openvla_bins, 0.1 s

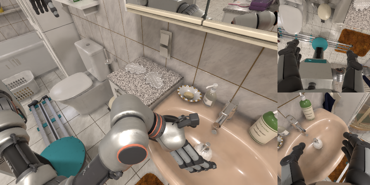R 168 147 393, 82 42 38, -5 72 -69, 105, tips 0 -62 145, 23 60 147, 0 60 147, -23 60 147. L -427 -382 642, 9 69 72, 78 40 -49, 126, tips 0 76 145, 23 -74 147, 0 -74 147, -23 -74 147. Base. Camera 1440, -9 -69 -72

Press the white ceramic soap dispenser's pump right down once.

128 128 128 128 128 128 213 128 128 128 128 128 128 128 128 128 128 128 128 128 128 128 128 128 128 255 128 128 128 128 128 128 128 128 128 128 128 128 128 128 128
